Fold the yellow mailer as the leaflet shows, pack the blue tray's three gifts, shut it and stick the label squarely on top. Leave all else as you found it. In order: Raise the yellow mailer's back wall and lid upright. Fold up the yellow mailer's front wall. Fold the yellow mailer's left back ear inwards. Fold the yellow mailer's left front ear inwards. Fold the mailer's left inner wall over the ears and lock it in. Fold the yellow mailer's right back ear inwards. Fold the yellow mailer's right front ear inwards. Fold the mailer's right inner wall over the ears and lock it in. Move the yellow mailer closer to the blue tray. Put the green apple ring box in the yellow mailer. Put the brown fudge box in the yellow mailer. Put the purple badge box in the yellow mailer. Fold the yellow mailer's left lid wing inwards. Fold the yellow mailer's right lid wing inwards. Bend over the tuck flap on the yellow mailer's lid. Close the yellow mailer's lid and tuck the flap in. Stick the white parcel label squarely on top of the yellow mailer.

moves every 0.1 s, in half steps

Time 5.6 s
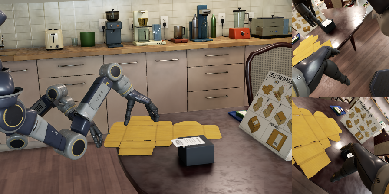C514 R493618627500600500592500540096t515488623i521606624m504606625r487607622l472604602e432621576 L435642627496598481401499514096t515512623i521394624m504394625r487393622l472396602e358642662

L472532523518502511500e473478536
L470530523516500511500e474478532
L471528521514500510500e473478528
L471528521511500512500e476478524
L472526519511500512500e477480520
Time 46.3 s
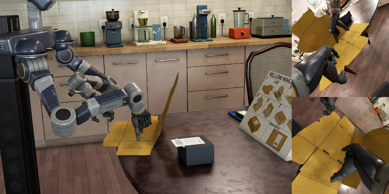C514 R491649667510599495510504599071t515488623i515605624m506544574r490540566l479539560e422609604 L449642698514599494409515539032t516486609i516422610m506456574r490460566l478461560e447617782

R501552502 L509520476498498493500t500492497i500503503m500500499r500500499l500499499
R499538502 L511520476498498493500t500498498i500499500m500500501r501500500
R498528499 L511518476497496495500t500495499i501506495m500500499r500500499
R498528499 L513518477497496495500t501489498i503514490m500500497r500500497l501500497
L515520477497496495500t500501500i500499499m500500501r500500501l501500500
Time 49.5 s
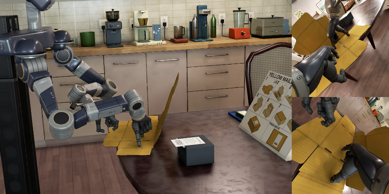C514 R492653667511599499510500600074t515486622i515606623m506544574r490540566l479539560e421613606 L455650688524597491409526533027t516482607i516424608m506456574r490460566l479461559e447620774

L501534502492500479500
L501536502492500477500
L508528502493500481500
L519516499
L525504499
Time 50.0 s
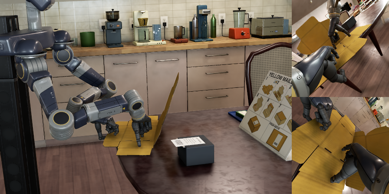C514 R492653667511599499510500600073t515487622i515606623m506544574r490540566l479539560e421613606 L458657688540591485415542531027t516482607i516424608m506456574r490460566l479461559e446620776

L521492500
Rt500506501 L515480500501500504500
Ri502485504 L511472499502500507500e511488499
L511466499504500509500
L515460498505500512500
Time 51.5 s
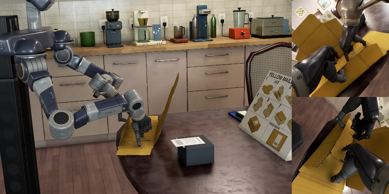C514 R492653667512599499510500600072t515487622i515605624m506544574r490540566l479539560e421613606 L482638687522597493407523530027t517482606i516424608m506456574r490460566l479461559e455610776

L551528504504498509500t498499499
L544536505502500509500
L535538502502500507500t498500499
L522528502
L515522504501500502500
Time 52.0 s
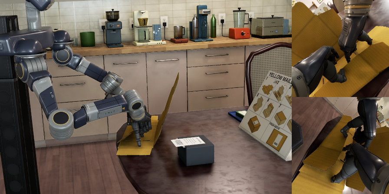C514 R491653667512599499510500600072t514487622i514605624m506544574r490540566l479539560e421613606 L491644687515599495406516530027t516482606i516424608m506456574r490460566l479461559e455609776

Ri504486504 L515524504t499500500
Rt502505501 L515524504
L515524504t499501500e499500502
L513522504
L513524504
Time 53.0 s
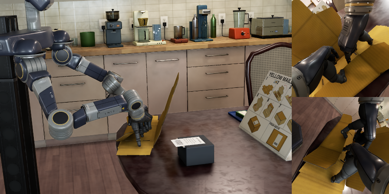C514 R491653667512599499510500599072t514488622i515605624m506544574r490540566l479539560e421613606 L492645687513599495406514530028t516483606i516424608m506456574r490460566l479461559e456609776

Rt503504501 L517536505t499499500
L517538505
L517540505
Rt504504501
Ri506486504 L519542506t499499500
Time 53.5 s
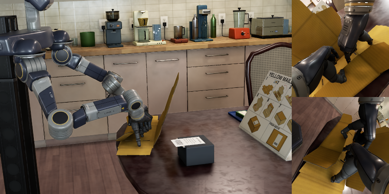C514 R491653667512599498510500599071t514488622i515605624m506544574r490540566l479539560e421613606 L492645687513599495406513530028t516483606i516424608m506456574r490460566l479461559e456609776

L519544506t499499500
L519546506
L519546506
L519546506
hold
Lt500500501
hold
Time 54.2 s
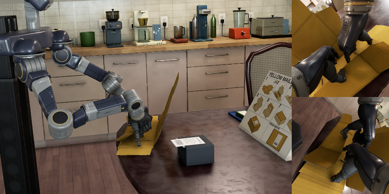C514 R491653667512599498510500599071t515488622i515605624m506544574r490540566l479539560e421613606 L492645687512599495406513530027t516482606i516424608m506456574r490460566l479461559e456609776

hold
hold
hold
Ri507487504 Lt500501501
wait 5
Lt500501502
hold
hold
hold
Ri506487503
hold
hold
Lt500502502
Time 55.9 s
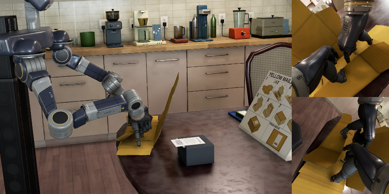C514 R492653667512599498511500599071t516488622i515605624m506544574r490540566l479539560e421613606 L492645687512599495406513530028t516482606i516424608m506456574r490460566l479461559e456609776

hold
hold
L508536507502500499500
L483506510502506499500
L450480513502514501500e494496527
Rt501504501 L419472522498522499500e486496542
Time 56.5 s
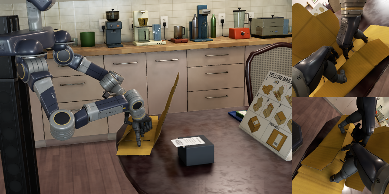C514 R492653667511599499510500599071t518488622i518605624m506544574r490540566l479539560e421613606 L485642689511599495408512537029t516484608i516424608m506456574r490460566l479461559e455608778

Rt499504501i503486504 L410472536499524498500t499506504i499494505e478496554
L439460553501516498500t498512511i499487516
Rt498504500 L474452561502508501500t499516515i499480516
Ri503487503 L494460548t498521510i500481509
Rt498504500 L500476529t503516503i501489501
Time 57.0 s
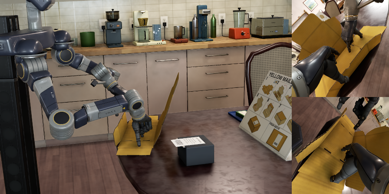C514 R492653667511599499510500599071t517488622i517605624m506544574r490540566l479539560e421613606 L475632702511599494412513546064t514507624i515399625m506456574r490460566l479461559e450605793

Rt498504501 L499490512t501508500i501493499
Ri502486504 Lt500503499i500496499
Rt498504501 L500502500
Ri503487503
Ri503487503
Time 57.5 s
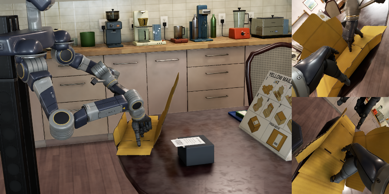C514 R492653667511599499510500599071t516488622i516604624m506544574r490540566l479539560e421613606 L474631703511599495412512546072t515512623i515394624m506456574r490460566l479461559e450605794

hold
L501504498
hold
hold
Rt498504500
Ri502487503
hold
Rt497504501
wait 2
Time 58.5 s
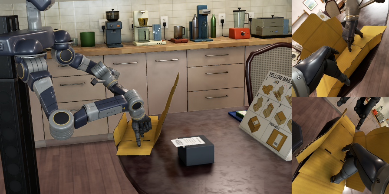C514 R492653667511599499510500600071t516488622i515604624m506544574r490540566l479539560e421613606 L474631703511599495412512546072t515512623i515394624m506456574r490460566l479461559e450605794

hold
hold
hold
Ri503487504
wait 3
Ri504487503 L488504484495500496500t500491502i500505502
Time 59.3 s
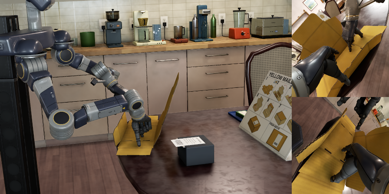C514 R492653667511599498510500599071t516488622i515604624m506544574r490540566l479539560e421613606 L474631703511599495412512546072t515512623i515394624m506456574r490460566l479461559e450605794

L477510470492498493500t500485502i500511502
L477512466492496491500i500511501
L482514468493494490500t500492500i500512496e504518472
Rt497504500 L490518470495492490500i500511491
L498520470496490491500t500500497i501513483
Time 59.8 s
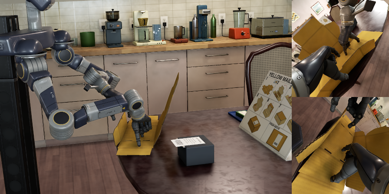C514 R492653667511599499510500599071t516488622i515605624m506544574r490540566l479539560e421613606 L470634694520597488412523541046t515496625i515414621m506456574r490460566l479461559e450610786

L506522471498488493500t500495493i501510486
L514522473502486494500t501489485i500503492
L525516478503488497500t500490484i500501498
L536510485502490501500t500493493i500503499
L545504494501492504500t500494504i502510497m500500498r500500498l500500499e511490491
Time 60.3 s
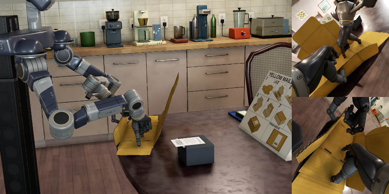C514 R492653667511599499510500599071t516488622i515605624m506544574r490540566l479539560e421613606 L475639688525597492409526531029t516484609i516424607m506456574r490460566l479461559e452614776

Rt496504501 L552502501502496507500t500500499i500501500m500501500r500499500l500500501e513484500
L556508502502498507500t500494496i500503500m500500499r500500499l500500499e510486503
L554518501502498509500t500500495i499495502m500500501r500500501l500500501
L549528502502498509500t499499496
L543534502502500507500t499501497
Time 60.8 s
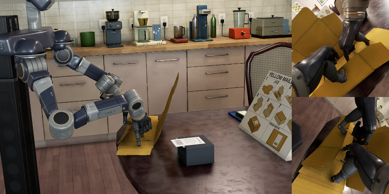C514 R492653667511599499510500599071t515488622i515604624m506544574r490540566l479539560e421613606 L488643688517598494406518529028t517483607i516425608m506457574r490460566l479461559e454611776

L531528501503500505500
L521520500501500502500t498500498
L514516502t498499498
L516516503
L516518503502498501500t498499498
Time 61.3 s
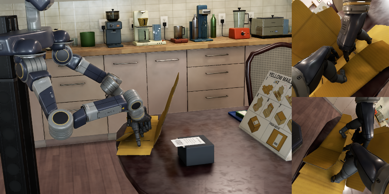C514 R491653667512599499511500599071t514488622i514605624m506544574r490540566l479539560e420613606 L491646687514599495406515530028t517483606i516424608m506457574r490460566l479461560e454611776

L518520503
Ri505487504 L520522502500500500500
L520524502t498498498
Rt498504501 L520526502t498498498
Ri506487504 L520528504
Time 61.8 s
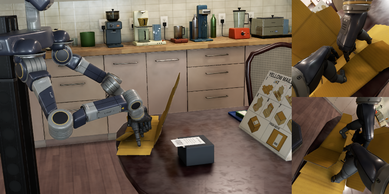C514 R491653667512599498511500599071t514488622i514604624m506544574r490540566l479539560e420613606 L491646687513599495406514530028t516483606i516424608m506457574r490460566l479461560e454611776

Rt499504501 L520530504
Ri507487503 L522532504
Rt500504500
Rt500504501 L522534504
Ri507487504 L522536504e497504503
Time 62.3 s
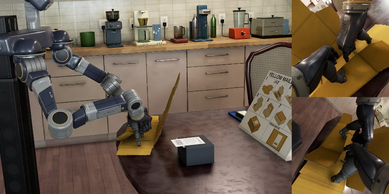C514 R491653667512599499511500599071t514488622i514605624m506544574r490540566l479539560e420613606 L491646687513599495406513530028t516483606i516424608m506457574r490460566l479461560e454611776

Rt500504501 L522538504
Rt501504501 Lt499498499
Ri508487504 L522538504
hold
L524538505
Rt501504501
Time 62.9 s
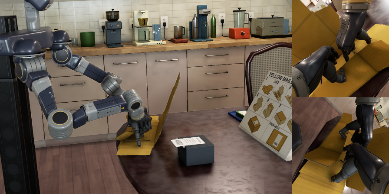C514 R491653667512599498511500599070t514488622i515604624m506544574r490540566l479539560e421613606 L491647687512599495406513531027t515482606i516424608m506457574r490460566l479461560e455610776

L524538505t500499500
hold
Rt502503501
Lt500499500
hold
Rt502504501 Lt500499500
Ri508487503
Lt500500501
Rt502503500
hold
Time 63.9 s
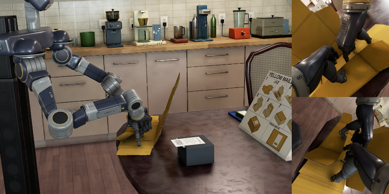C514 R492653667513599498511500599071t515488622i516605624m506544574r490540566l479539560e421613606 L491646687512599495406513531028t516483606i516424608m506457574r490460566l479461560e455610776

Rt502504501 Lt499499500
Rt502503501
hold
hold
Ri507487504
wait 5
Rt502504501
hold
Lt499498501
hold
hold
Rt502503500
hold
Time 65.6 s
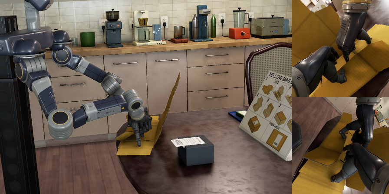C514 R492653667513599498511500599070t515489622i516605624m506544574r490540566l479539560e421613606 L491646687512599495406513531028t516483606i516424608m506457574r490460566l479461560e455610776

Rt502504501
hold
Rt503504501
Ri506487503
hold
hold
hold
Ri506486504
hold
hold
Lt500497501
hold
hold
hold
Rt504504501
hold
hold
hold
hold
hold
hold
Lt500496500
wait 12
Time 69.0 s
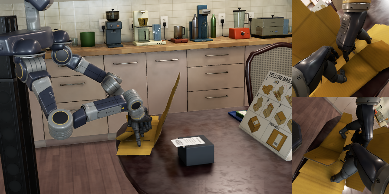C514 R492653667513599498511500599070t515489622i515605624m506544574r490540566l479539560e421613606 L491646687512599495406513531028t516483606i516424608m506457574r490460566l479461560e455610776

L492506506502506499500
Ri505487504 L462476510502514501500
Rt503504501 L428468519500522500500t498498501e487496538
L409470532499524498500t498504503i499496502e479498552
L435462552499518498500t498513511i499488514e476492562
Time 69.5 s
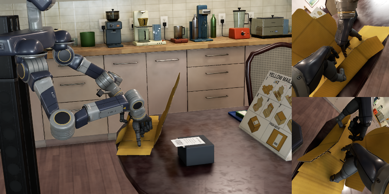C514 R492653667511599498510500599070t518489622i517605624m506544574r490540566l479539560e421613606 L479641691511599494411512543025t516480608i516423608m506457574r490460566l479461560e452610783

Rt500504501 L472448567499512502500t499518516i499484517e477480570
Ri503487503 L506446581500512508500t500526512i500480511e472464583
L528452589500518513500t503521505i501486503
L541460595501524519500t501511500i501491498
Ri503487503 L545470596500526521500t499504499
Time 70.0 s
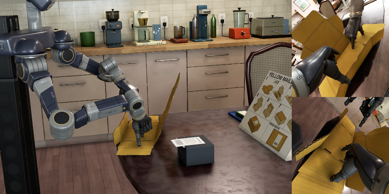C514 R492653667512599499510500599071t517488622i516604624m506544574r490540566l479539560e421613606 L480628714502600493418505557069t517511624i515397625m506457574r490460566l479461560e443601806

Ri503487503 L549484597498528522500
R495530496 L549498597498530522500
L547510597496530522500t500501500
Rt500504501 L547522595498530522500
Ri502487504 L547536591498530522500
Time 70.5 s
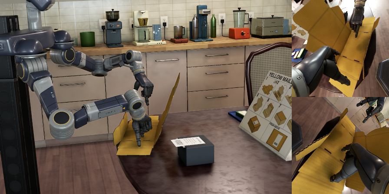C514 R492653667512599499510500600071t517488622i516604624m506544574r490540566l479539560e421613606 L493628741479598493436492576070t515513623i516399625m506457574r490460566l479461560e434596816

L543546588498528520500e519492491
L543554588498528520500e530490484
Ri503488503 L542554579499526516500e539492474
L526536547501516511500e528490481
Ri503489503 L510514517e510494493
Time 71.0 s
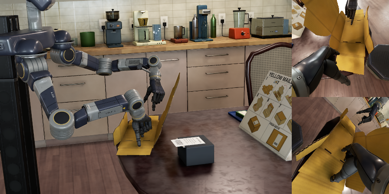C514 R492653667511599499510500600070t517488622i515604624m506544574r490540566l479539560e421613606 L503639761462593498457485589070t515513623i516399625m506457574r490460566l479461560e441594811

Rt500504500
Ri503489503
hold
Ri503488503
hold
Ri503487503
hold
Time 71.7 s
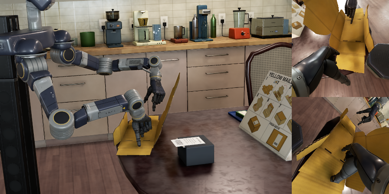C514 R492653667511599499510500600071t516488622i515605624m506544574r490540566l479539560e421613606 L503640762462593499457484589070t515513623i516399625m506457574r490460566l479461560e441594811

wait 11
Rt499504501
hold
hold
hold
hold
hold
hold
hold
hold
hold
hold
Ri504487504
hold
hold
hold
hold
hold
Rt498504500
hold
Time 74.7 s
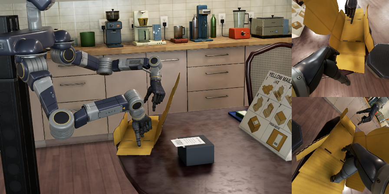C514 R492653667511599499510500599071t516488622i515604624m506544574r490540566l479539560e421613606 L503640762462593499457484589070t515513623i516399625m506457574r490460566l479461560e441594811

hold
hold
Rt498504501
Ri503487503
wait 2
L543516488
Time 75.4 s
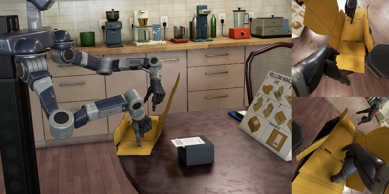C514 R492653667511599499510500599071t516488622i515604624m506544574r490540566l479539560e420613606 L504640762462593499457484589070t515513623i516399625m506457574r490460566l479461560e441594811

L581532473
L569536456
L536530448
L497518451
L468508459e483514516
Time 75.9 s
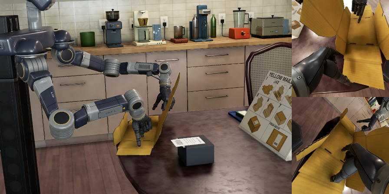C514 R492653667511599499510500599071t516488622i515604624m506544574r490540566l479539560e421613606 L515647751462593499457483589070t515513623i515399625m506457574r490460566l479461560e453594799

L447498476502500494500i500495498e461514541
L437490488505500489500i500494498
L439484487511500478500i500493498
L447482474515500471500i500493498
Rt498504500 L455484462514500467500
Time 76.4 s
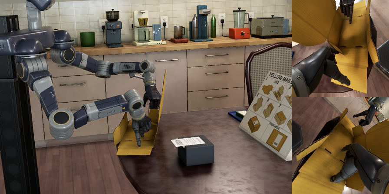C514 R492653667511599499510500599071t516488622i515604624m506544574r490540566l479539560e420613606 L499644745480598507453484587073t515512623i515393623m506457574r490460566l479461560e440598810

L462486451510500465500
L474488440505500470500e490502507
L489494432503500474500
Rt498504501 L504504428510502474500
L516512432514502473500
